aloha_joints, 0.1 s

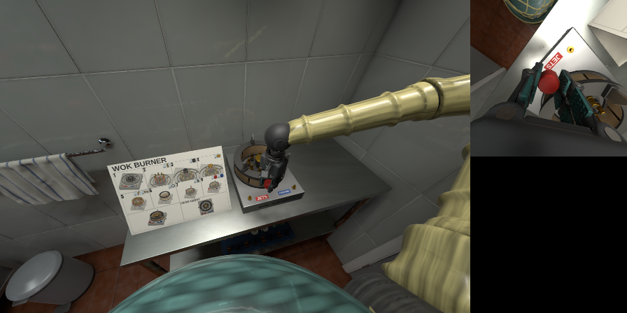R joints 132 53 46 139 -80 -68 -47, 488 -206 168, 1 -2 -100, 85 52 0, 32. Torso joints 677. Base. Camera 132 -13 680, 72 -11 -69, -16 -99 0
[2.304, 0.928, 0.810, 2.431, -1.401, -1.192, -0.815, 0.28, 0.677, 0.000, 0.000, 0.000]

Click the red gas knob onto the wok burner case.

[2.233, 0.803, 0.852, 2.412, -1.409, -1.110, -0.793, 0.00, 0.676, 0.000, 0.000, 0.000]
